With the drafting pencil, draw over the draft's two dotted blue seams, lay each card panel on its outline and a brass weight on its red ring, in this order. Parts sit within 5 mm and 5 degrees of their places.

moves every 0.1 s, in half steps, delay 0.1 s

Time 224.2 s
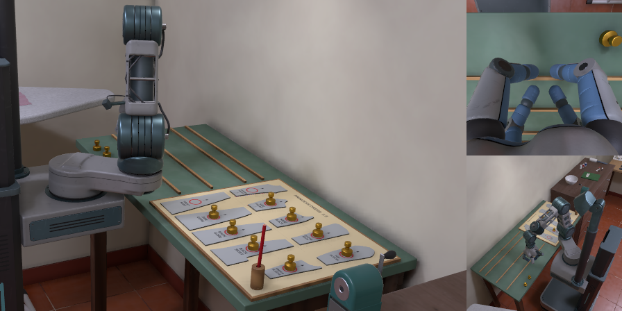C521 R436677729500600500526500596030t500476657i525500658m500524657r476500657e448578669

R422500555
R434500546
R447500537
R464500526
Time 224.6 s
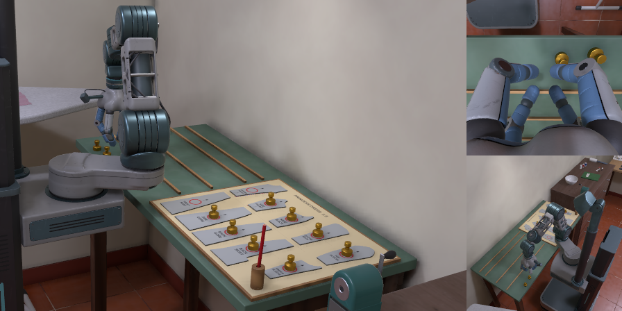C521 R422677739500600500526500596030t500476657i525500658m500524657r476500657e444580678

R475500518
R489500508
R496500502
hold
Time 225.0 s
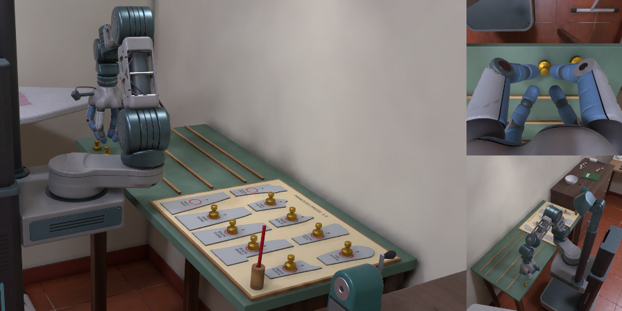C521 R416677743500600500526500596030t500476657i525500658m500524657r476500657e441582683

hold
R500512500
R500526500
R502534499
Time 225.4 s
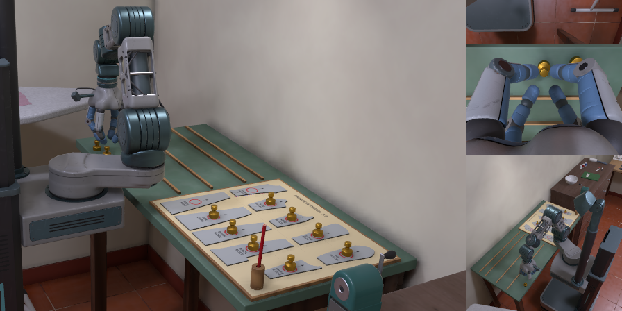C521 R416679743500600500526500596030t500476657i525500658m500524657r476500657e441582683

R502536499t500503500i497500500m500497500r503500500
R500528500t500502499i495500498m500496498r505500498
R499520498t500503500i497500500m500497500r503500500
R499510498t500502499i496500498m500496498r504500498
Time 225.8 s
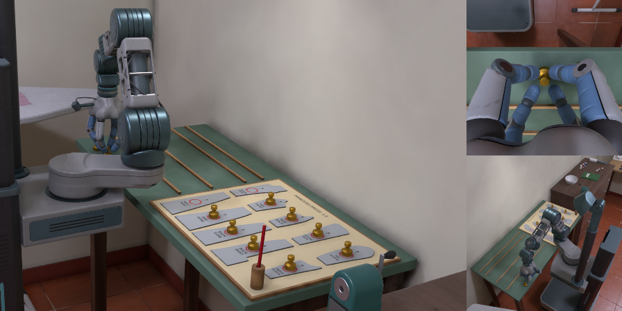C521 R416686743500600500526500596025t500478657i521500657m500521656r479500657e440584686

Rt500501501i500500501m500500501r500500501
Rt500502500i496500499m500497499r504500499
Rt500502501i498500501m500498501r502500501
Rt500504501i496500501m500497501r503500501
Rt500504500i497500501m500498501r503500501
Rt500505500i496500500m500496501r504500500
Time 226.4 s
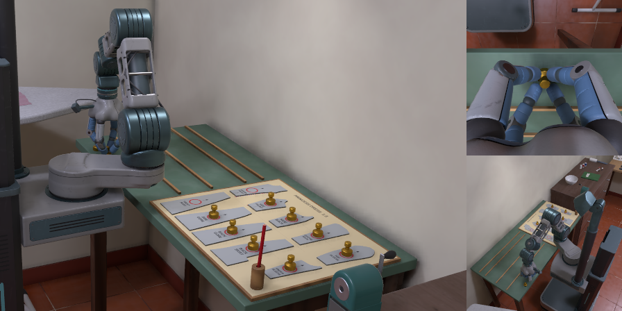C521 R416686743500600500526500596019t500481658i518500657m500518657r482500657e440584686

Rt500506500i494500500m500496500r505500500
Rt500501500i499500500m500495500r501500500
Rt500502498i496500498m500496498r504500498
Rt500505496i491500495m500491495r509500495
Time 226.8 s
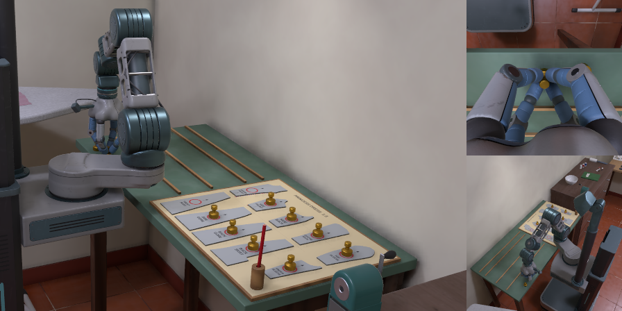C521 R416686743500600500526500596013t500484658i516500658m500516658r484500658e440584686

Rt500509495i486500492m500487492r514500492
Rt500509495i486500492
R500498500
R500486500
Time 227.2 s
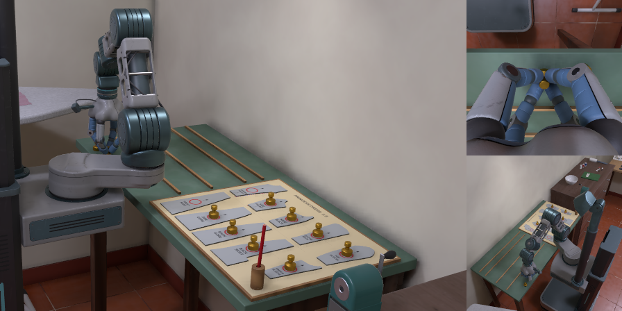C521 R416686743500600500526500596011t500485657i515500657m500515657r485500657e440584686

R504472500t500508496
R521464493
R543464484
R570472474
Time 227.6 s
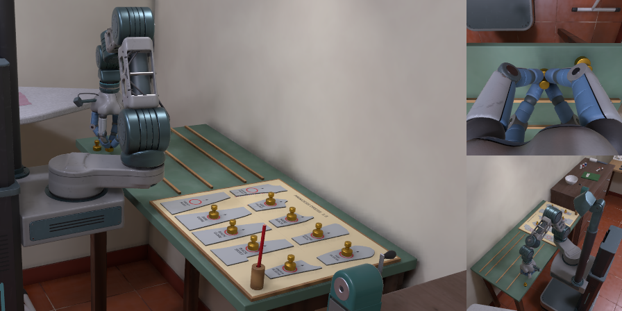C521 R419681742500600500526500597011t500485657i515500657m500515657r485500657e441582684

R590482468
R598492464
R600498463
R600500463
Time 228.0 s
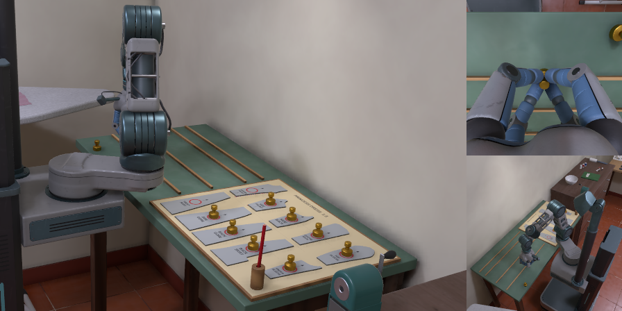C521 R438677735500600500526500597011t500485657i515500657m500515657r485500657e448579673

R600500463
R599498461
R598500459
R597500458
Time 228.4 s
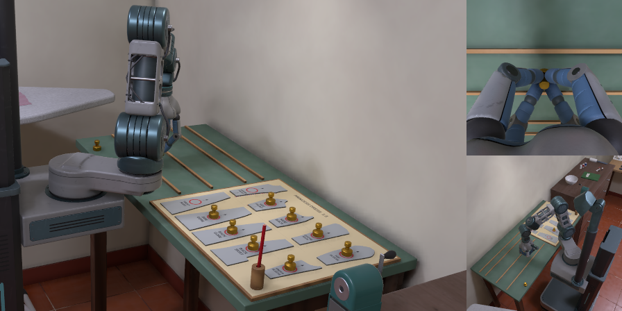C521 R460677727500600500526500597011t500485657i515500657m500515657r485500657e453578664

R598500455
R596498451e518506470
R594498450e517508473
R592500447
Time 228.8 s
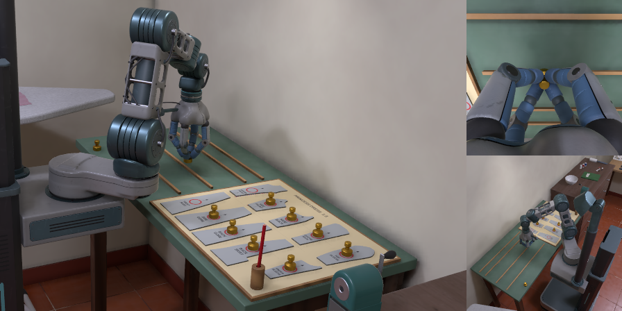C521 R484677715500600500526500597011t500485657i515500657m500515657r485500657e458579657

R591500445
R590500443
R588500440
R587500438
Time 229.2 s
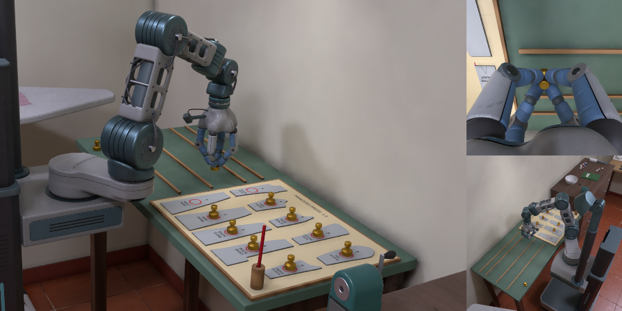C521 R503677703500600500526500597011t500485657i515500657m500515657r485500657e463580653

R584500440
R577504444
R568508453
R553514463
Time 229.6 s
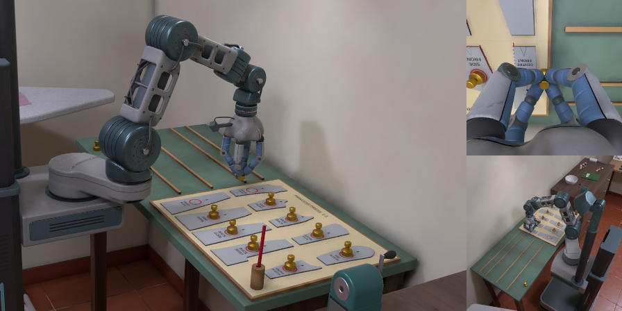C521 R518678692499600500526500597011t500485657i515500657m500515657r485500657e468581650

R536520474
R519522488
R505522497
R498512501
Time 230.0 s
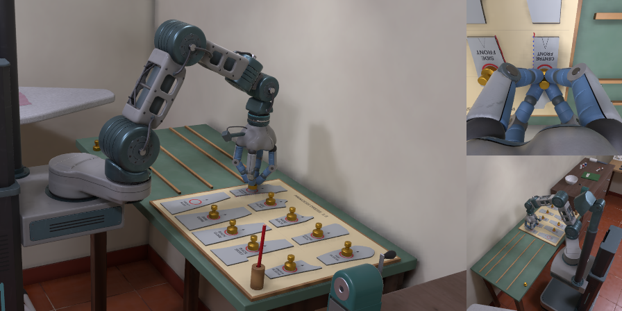C521 R525682687500600500526500596011t500485657i515500657m500515657r485500657e473584650

R498504501
hold
hold
Rt500504499i493500497m500494497r507500497
Rt500501500i500500501m500500501r500500501
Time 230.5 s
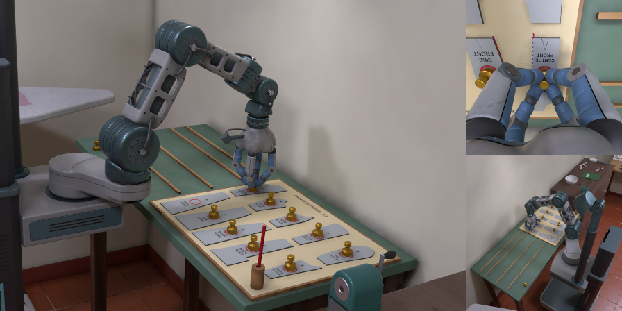C521 R525684687500600500526500596011t500485657i515500657m500515657r485500657e473584651

Rt500498500i502500500m500502500r498500500
Rt500497499i503500499m500503499r497500499
Rm500503499
hold
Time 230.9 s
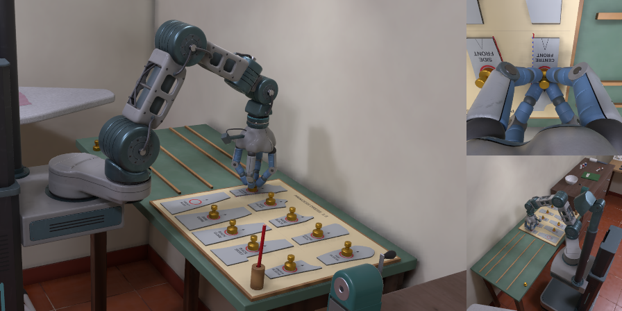C521 R525684687500600500526500596016t500483657i518500657m500517657r483500657e473584651

Rt500499500i502500500r498500500
Rt500499501r498500501
R500492500t500494501i506500501m500505501r494500501
R500478500
R496466502
R488462507i502500500
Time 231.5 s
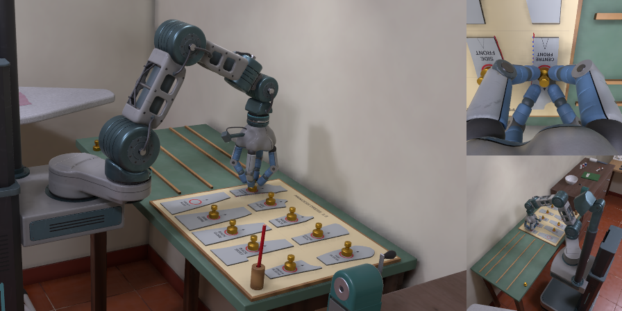C521 R525682687500600500526500596026t500477657i523500658m500522657r478500657e473583650

R471468518m500501500
R446478531
R425488542
R413494550
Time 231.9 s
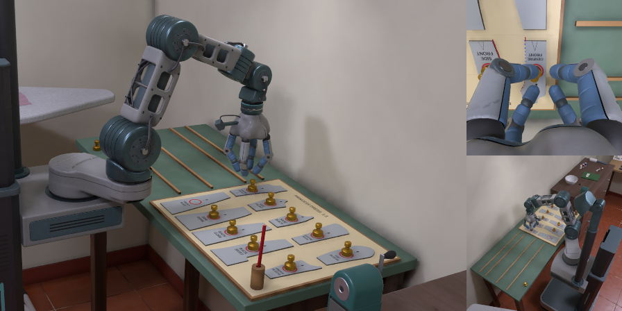C521 R519675691500600500526500596029t500476657i524500658m500524658r476500658e467580649

R409496555
R406498554
R405500552
R406500554e480502509
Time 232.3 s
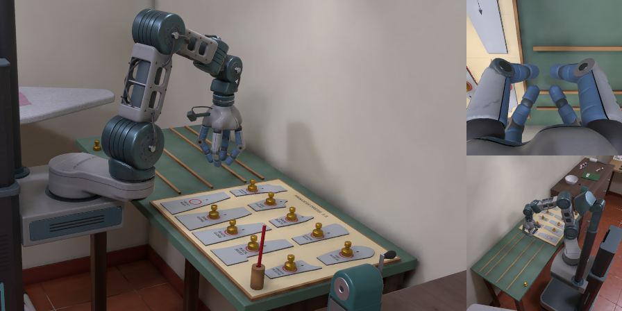C521 R499674702501600500526500596030t500476657i524500658m500524658r476500658e460578650

R406500554
R405500552
R407500556
R407500556
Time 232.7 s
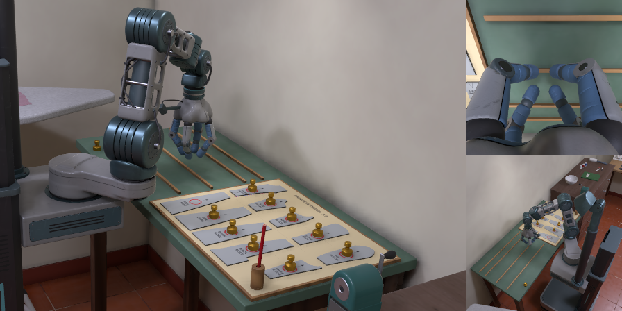C521 R479674714501600500526500596030t500476657i524500658m500524658r476500658e455578653

R408500553
R408500553
R406500554
R406500554
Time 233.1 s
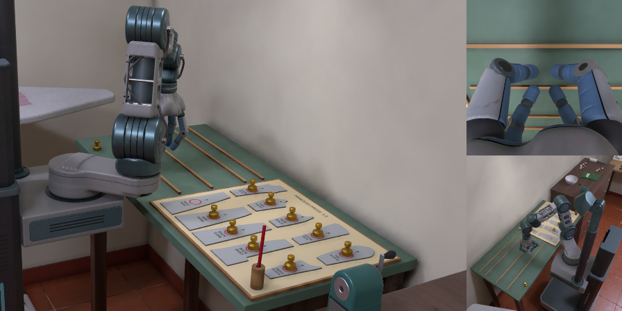C521 R459674726501600500526500596030t500476657i524500658m500524658r476500658e453578661

R408500553
R408500553
R406500554
R406500554
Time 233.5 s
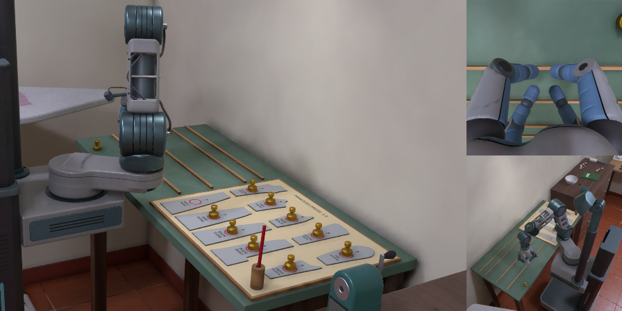C521 R438674737500600500526500596030t500476657i525500658m500524658r476500658e449579673

R408502553
R412502551
R421504547e464524553
R433508540
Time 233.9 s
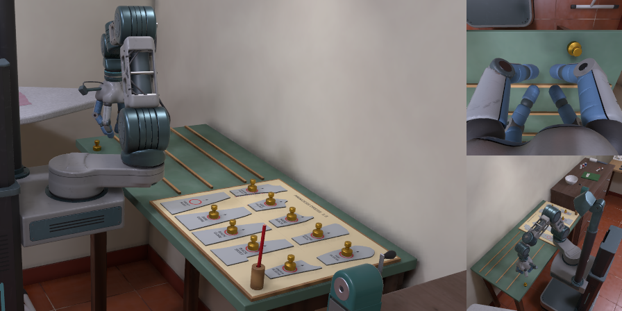C521 R418674749500600500526500596030t500476657i525500658m500524658r476500658e442582686

R451510528
R469512519
R484510508
R495506503
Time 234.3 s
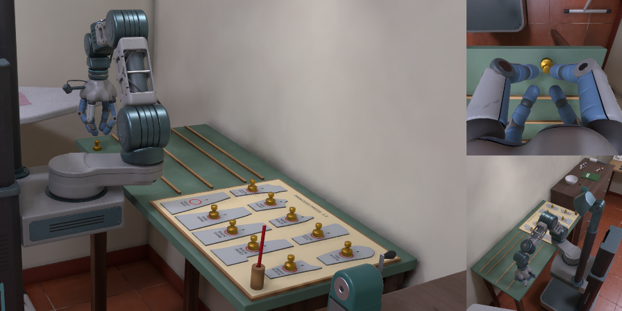C521 R406677756500600500526500596030t500476657i525500658m500524658r476500658e435586695

hold
hold
hold
R502512499
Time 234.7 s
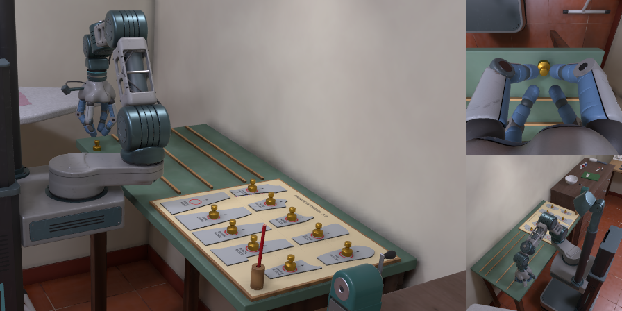C521 R406677756500600500526500596030t500476657i525500658m500524658r476500658e435586695

R502526499
R502534499
R500534500t500501500i499500500m500499500r501500500
R501530497t500503499i495500498m500494498r506500498
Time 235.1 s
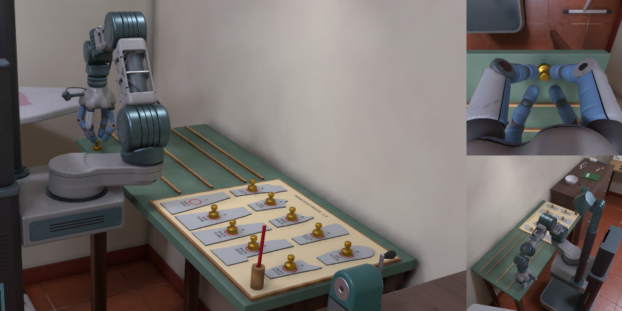C521 R407683756500600500526500596030t500476657i525500658m500524658r476500658e435587696

R499520498t500503500i497500500m500497500r503500500
R500510500t500503499i495500498m500495498r505500498
Rt500499500i501500500m500501500r499500500
Rt500502499i496500498m500495498r505500498
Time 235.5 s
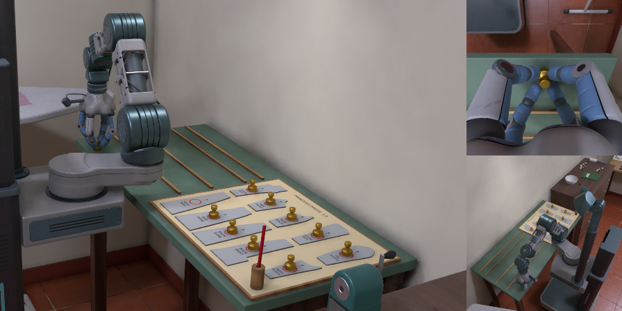C521 R406687756500600500526500596022t500479657i520500656m500520657r480500657e434589698

Rt500503501i498500501m500497501r502500501
Rt500503501m500497501
Rt500503501i499500502m500498502r502500502
Rt500505500i497500501m500496501r503500501
Rt500505500i496500500m500495500r505500500
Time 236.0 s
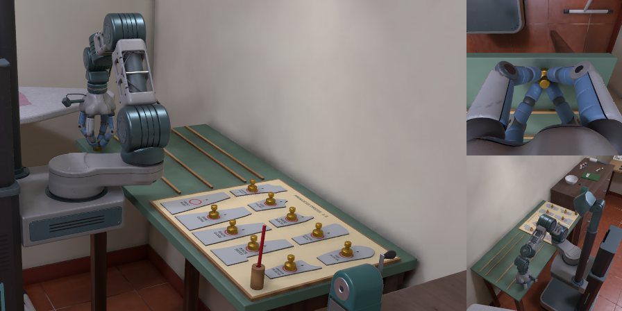C521 R406687756500600500526500596017t500481658i519500657m500517657r482500657e434589698

Rt500503500i495500500m500494500r506500500
Ri498500499m500498499r501500499
Rt500505497i493500497m500492496r506500497
Rt500508496i488500494m500487493r511500494
Rt500510494i485500492m500484491r515500492
R500498500t500510495r514500492
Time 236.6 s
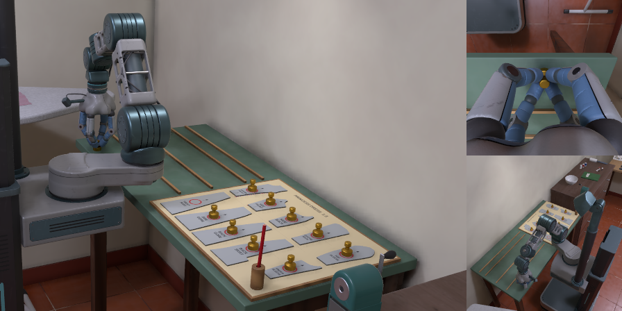C521 R406686756500600500526500596011t500484658i516500658m500515658r485500658e434589698

R500484500
R505470497r513500493
R520464487
R542464473
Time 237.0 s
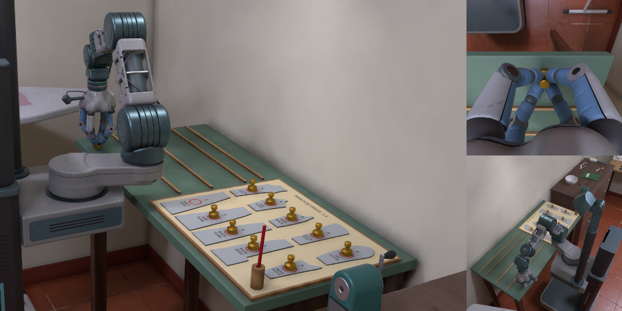C521 R407682755500600500526500597010t500485657i516500658m500514658r486500657e436587695

R566472458
R583484447
R589492442
R591496441
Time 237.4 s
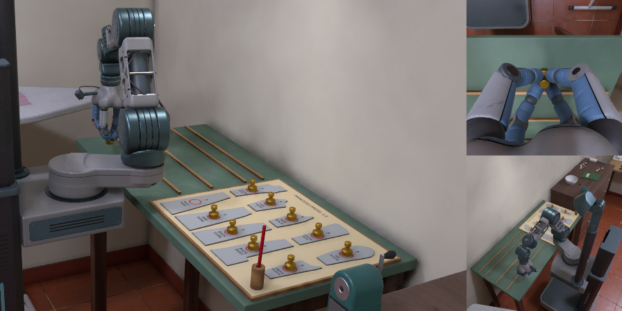C521 R420678747500600501526500596010t500485657i516500658m500514658r486500657e442583685

R593498440
R593500440
R589500437
R585500435
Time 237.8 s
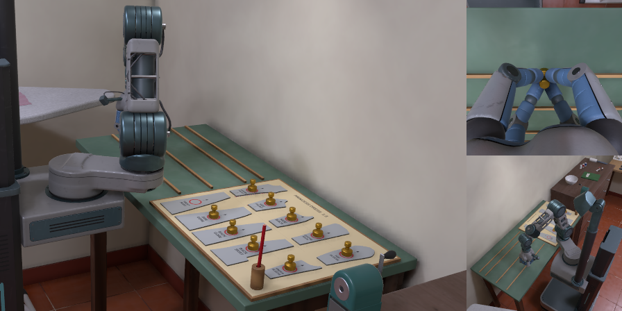C521 R440677734500600501526499597010t500485657i516500658m500514658r486500657e449579671

R583498429
R577498423
R572500419
R568500414
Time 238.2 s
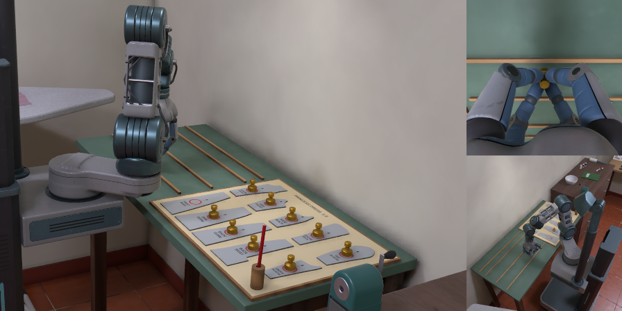C521 R458677719500600501526499597010t500485657i516500658m500514658r486500657e452577656

R562500411
R555498408
R549498404
R545500401
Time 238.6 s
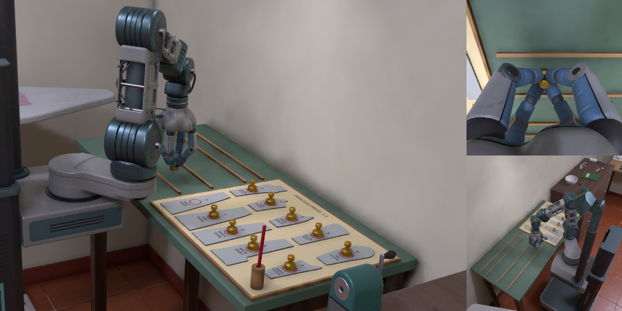C521 R471677700500600501526499597010t500485657i516500658m500514658r486500657e451575641

R543500401
R541502402
R537504408
R532506420
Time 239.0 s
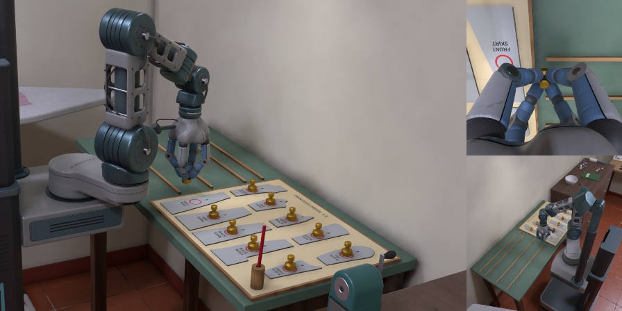C521 R481678678500600501526499597010t500485657i516500658m500514658r486500657e444575628

R526514439
R519520458
R508522477
R503522492
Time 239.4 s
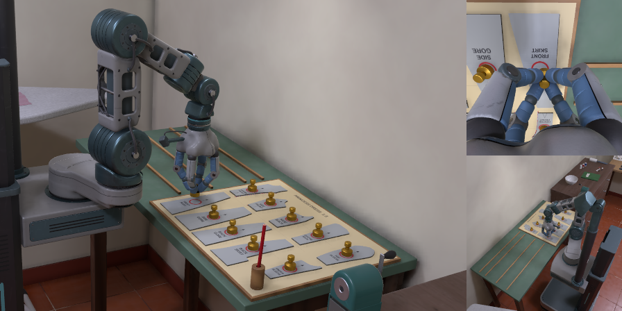C521 R487681664500600500526500597010t500485657i516500658m500514658r486500657e441575625

R500514500
hold
hold
hold
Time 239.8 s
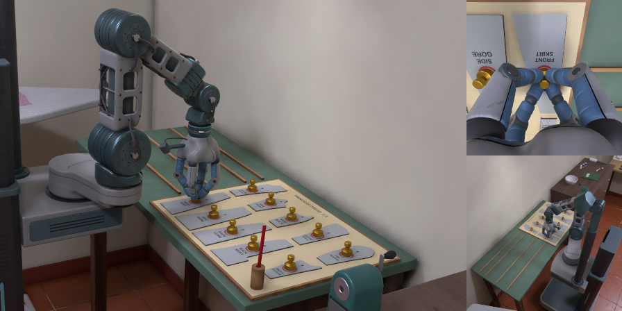C521 R487684663500600500526500597010t500485657i516500658m500514658r486500657e443575626

Rt500507497i489500494m500488494r509500495
Rt500502499i496500498m500496498r503500498
Rt500499500i501500500m500501500r499500500
Rt500497500i503500500m500503500r497500500
Rt500496500i504500500m500504500r496500500
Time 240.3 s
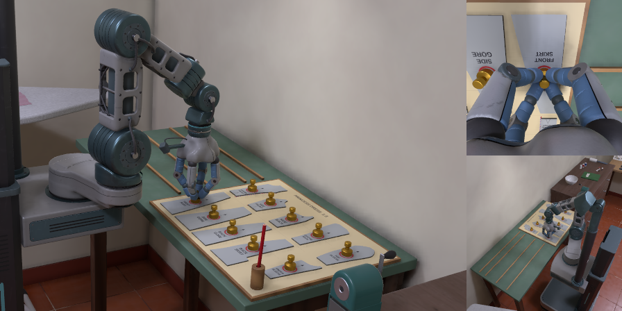C521 R487684663500600500526500596014t500483658i518500658m500516658r484500658e443575626

hold
Rm500504500r497500500
hold
R500498500t500495500i505500500m500506499r494500500
R500484500t500491500i509500500m500510499r490500500
R500466500
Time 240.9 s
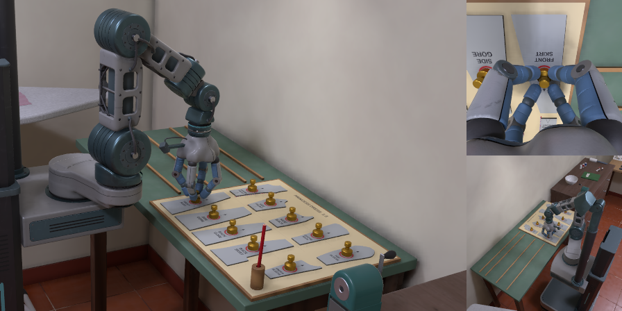C521 R487683663500600500526500596026t500478658i522500658m500522658r478500657e443575626

R502440499m500506500
R504420498t500498500
R505404493
R509396484
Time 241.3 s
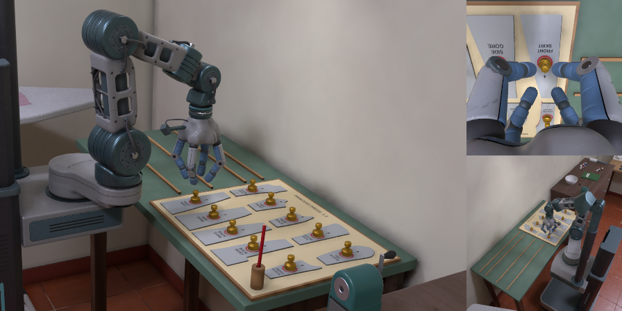C521 R487669663500600500526500597040t500471658i529500658m500529657r471500657e437575621

R516402471
R523416458
R533434446
R540452434e498494501
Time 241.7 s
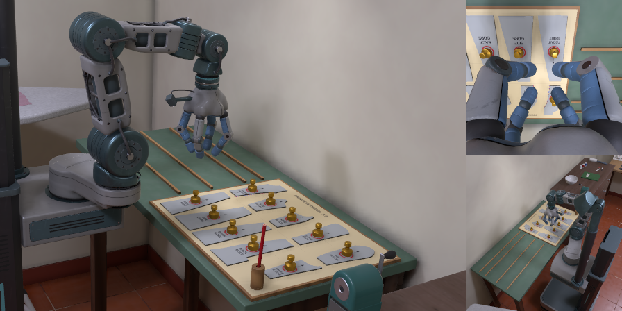C521 R492647654500600501526499596040t500471658i529500658m500530657r471500657e430576617

R546472419
R550488410
R554498410
R553500411
